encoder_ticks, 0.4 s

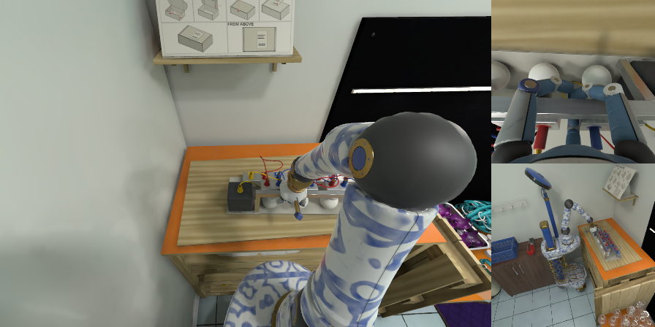R joints 17 10 12 135 -4 21 -61, 428 -33 967, 25 -1 -97, 50 86 12, 3, tips 0 -8 132, -3 6 126, -11 7 138. Torso joints 571. Base. Head -3 46. Camera 21 147 1597, 70 -4 -72, -5 -100 0
2243,2164,2187,3588,2005,2281,1354,3,0,-8,132,-3,6,126,-11,7,138,571,0,0,2048,2014,2569

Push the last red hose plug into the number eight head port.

2243,2168,2186,3580,2003,2286,1353,23,0,-19,133,15,16,132,-16,9,132,571,0,0,2048,2014,2570
